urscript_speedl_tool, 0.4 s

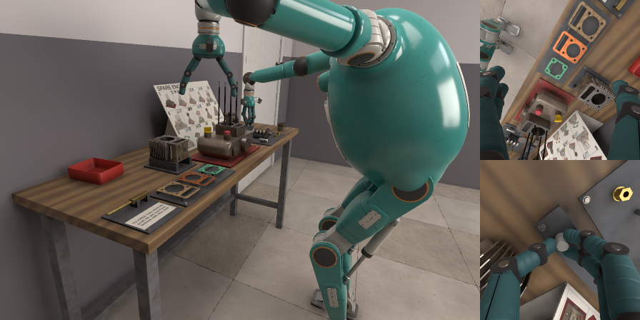R 55 335 1595, 0 100 1, 51 1 -86, 6, tips 0 -12 144, 12 12 145, -12 11 146. L -87 90 849, 0 100 1, -100 0 -9, 126, tips 0 75 145, 12 -74 147, -12 -74 147. Base. Camera 1063, 1 33 94, 100 -4 0

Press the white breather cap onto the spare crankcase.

speedl(in_tool([0.000, 0.000, 0.000, 0.00, 0.00, 0.00]), a=5) # right
rq_move(255) # right
set_thumb([0.000, 0.002, -0.003]) # right
set_index([0.000, -0.005, -0.002]) # right
set_middle([0.000, 0.000, -0.001]) # right
speedl(in_tool([0.000, 0.000, 0.000, 0.00, 0.00, 0.00]), a=5) # left
rq_move(0) # left
set_thumb([0.000, 0.000, 0.000]) # left
set_index([0.000, 0.000, 0.000]) # left
set_middle([0.000, 0.000, 0.000]) # left
set_base([0.000, 0.000, 0.000])
